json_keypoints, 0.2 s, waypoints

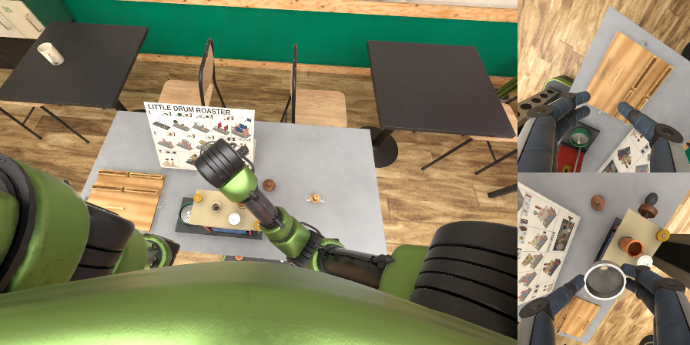R 330 138 295, 0 -1 -100, -84 -54 0, 49, tips 0 -33 145, 12 32 146, -12 34 147. L 221 602 234, 0 0 -100, 91 41 0, 38, tips 0 28 145, 12 -27 146, -12 -27 146. Base. Camera 91 8 896, 40 4 -91, 10 -100 0
{"right": {"points": [330.0, 138.2, 414.5, 359.5, 156.0, 294.5, 301.2, 119.1, 294.5], "thumb": [0.0, -33.1, 144.8], "index": [11.5, 31.7, 146.1], "middle": [-11.5, 34.2, 146.8]}, "left": {"points": [221.3, 601.8, 354.2, 247.3, 613.7, 234.1, 194.4, 589.9, 234.3], "thumb": [0.0, 28.3, 145.1], "index": [11.5, -27.1, 146.4], "middle": [-11.5, -26.5, 146.4]}, "base": [0.0, 0.0, 0.000]}

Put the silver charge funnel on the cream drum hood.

{"right": {"points": [278.1, 166.7, 397.9, 298.5, 182.7, 277.7, 256.4, 148.9, 278.2], "thumb": [0.0, -16.4, 141.3], "index": [11.5, 19.6, 143.6], "middle": [-11.5, 19.8, 144.0]}, "left": {"points": [221.3, 601.7, 354.3, 247.3, 613.6, 234.2, 194.3, 589.8, 234.4], "thumb": [0.0, 28.2, 145.4], "index": [11.5, -27.2, 146.3], "middle": [-11.5, -26.6, 146.4]}, "base": [0.1, 0.1, 0.000]}
